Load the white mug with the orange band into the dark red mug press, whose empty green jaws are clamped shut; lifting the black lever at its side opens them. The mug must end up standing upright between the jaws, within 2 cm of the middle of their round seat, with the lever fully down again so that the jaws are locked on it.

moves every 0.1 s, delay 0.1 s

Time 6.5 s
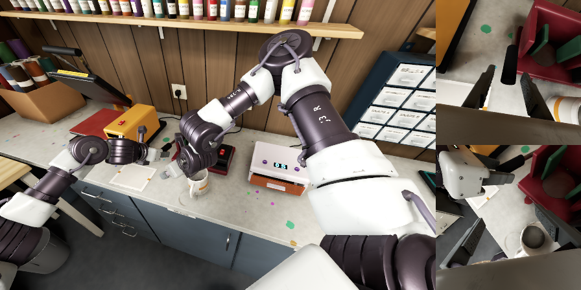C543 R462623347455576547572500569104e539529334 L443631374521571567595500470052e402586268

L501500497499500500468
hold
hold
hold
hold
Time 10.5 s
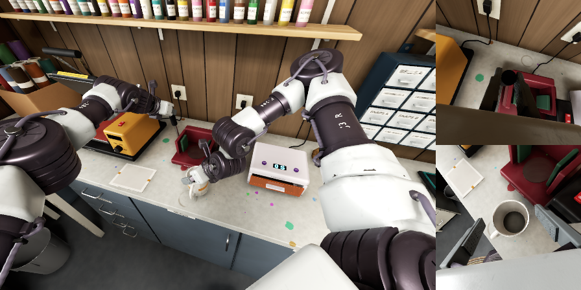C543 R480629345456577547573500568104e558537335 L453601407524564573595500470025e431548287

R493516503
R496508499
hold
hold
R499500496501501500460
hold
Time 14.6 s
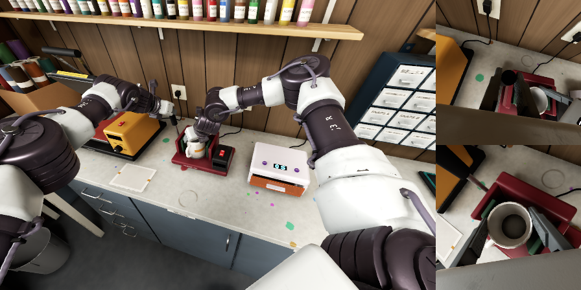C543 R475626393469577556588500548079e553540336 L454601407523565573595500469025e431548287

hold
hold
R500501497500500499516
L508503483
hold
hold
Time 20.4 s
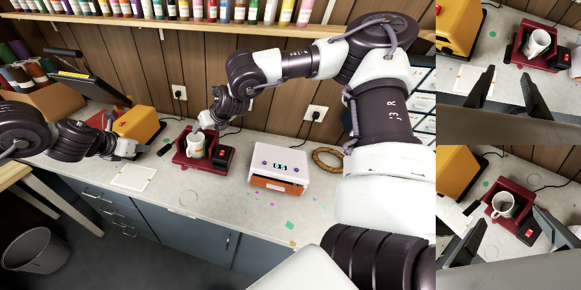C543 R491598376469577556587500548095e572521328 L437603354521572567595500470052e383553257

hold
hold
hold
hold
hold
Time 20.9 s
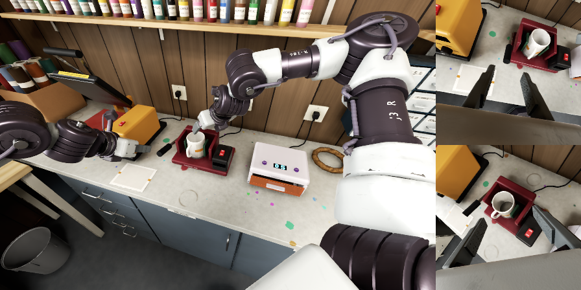C543 R491598376469577556587500548095e572521328 L437603354521572567595500470052e383553257

hold
hold
hold
hold
hold
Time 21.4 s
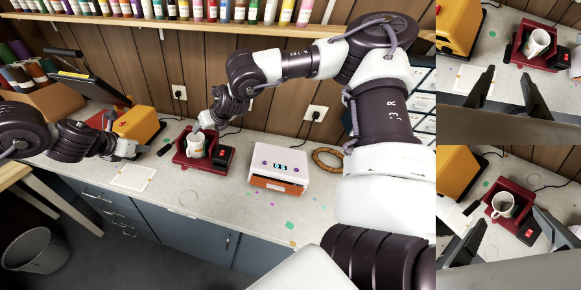C543 R491598376469577556587500548095e572521328 L437603354521572567595500470052e383553257

done
